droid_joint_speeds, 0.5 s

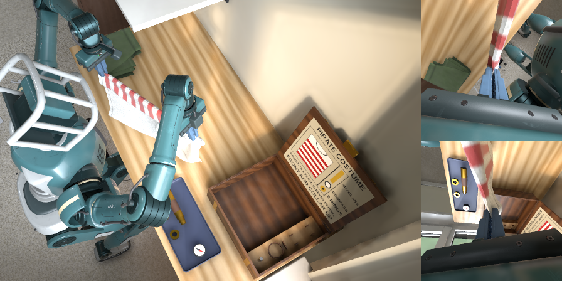R joints 150 31 -115 90 -54 107 -64, 404 -197 351, 10 -22 -97, 92 40 0, 4. L joints 141 46 -85 116 -38 108 15, 251 161 323, 1 0 -100, -92 -40 -1, 3. Torso joints 250. Base. Camera 180 -614 1284, 25 36 -90, 88 -48 5

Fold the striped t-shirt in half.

[0.19, 0.10, 0.06, 0.29, 0.27, 0.07, 0.52, 1.00, -0.05, 0.15, 0.11, 0.04, 0.01, 0.14, -0.32, 0.99, 0.000, 0.000, 0.000, 0.000]
